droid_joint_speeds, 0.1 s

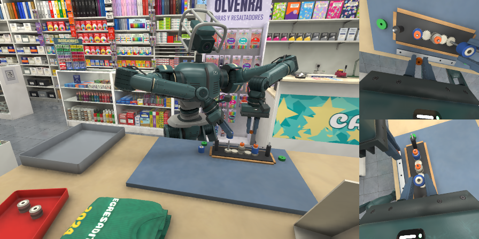R joints 105 43 -108 125 -107 42 34, 429 -28 123, 35 54 -77, 84 -54 1, 27. L joints 111 26 -109 102 -73 78 38, 437 80 118, 0 1 -100, -53 -85 0, 17. Torso joints 365. Base. Camera 1043 -482 454, -88 32 -35, 34 94 1

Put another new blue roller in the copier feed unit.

[-0.01, -0.01, 0.00, 0.01, -0.05, 0.01, 0.05, 1.00, 0.00, 0.01, 0.00, 0.01, 0.00, 0.00, 0.00, 1.00, 0.000, 0.000, 0.000, 0.00]
